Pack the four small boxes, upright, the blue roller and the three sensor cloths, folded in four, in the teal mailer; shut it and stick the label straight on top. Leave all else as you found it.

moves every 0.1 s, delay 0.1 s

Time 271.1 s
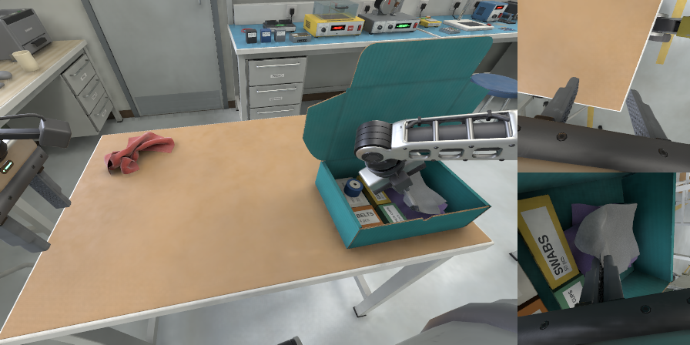C546 R589603337565575513574434514003e611534297 L425573293500600500519500402062e379514238 E483546

R491503498
R492502499
R495501499
R498501500
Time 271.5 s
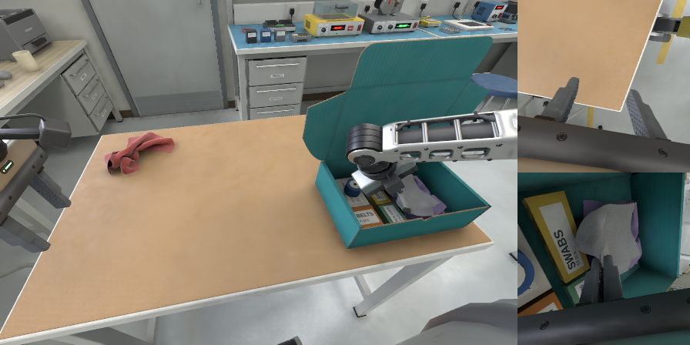C546 R585605337565575513574434514003e609535300 L425573293500600500519500402062e379514238 E483546

R499500500
hold
hold
R500504500
R499507500
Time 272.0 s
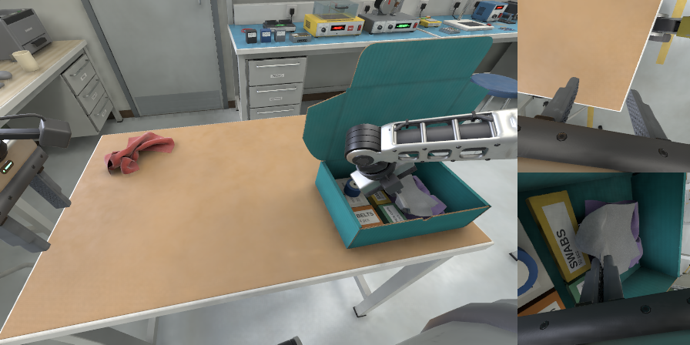C546 R584605336565575513574434514003e608535300 L425573293500600500519500402062e379514238 E483546

hold
hold
hold
R500500500500500500517
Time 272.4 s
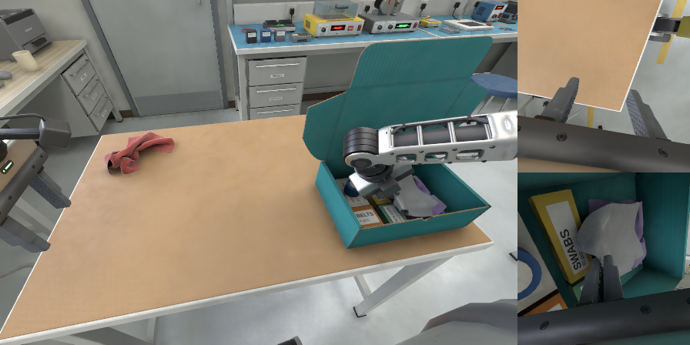C546 R584606336565575513574434514003e608535301 L425573293500600500519500402062e379514238 E483546

hold
hold
hold
hold
